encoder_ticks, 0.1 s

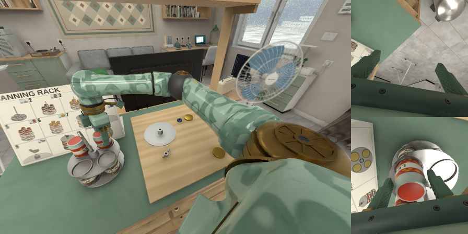R joints 101 31 -86 82 126 -103 -2, 584 -135 128, 1 17 -99, -100 9 0, 68. L joints 91 64 -36 127 154 -153 120, 443 315 309, 43 -1 -90, -1 100 -1, 110. Torso joints 243. Base. Head -52 39. Camera 161 -67 488, 48 -61 -63, -78 -62 0
3194,2396,1074,2979,3484,872,2030,68,3079,2775,1637,3489,3796,308,3415,110,243,0,0,2048,1460,2492

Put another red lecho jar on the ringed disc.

3192,2396,1074,2980,3482,873,2029,68,3078,2775,1637,3489,3795,308,3415,110,243,0,0,2048,1461,2492
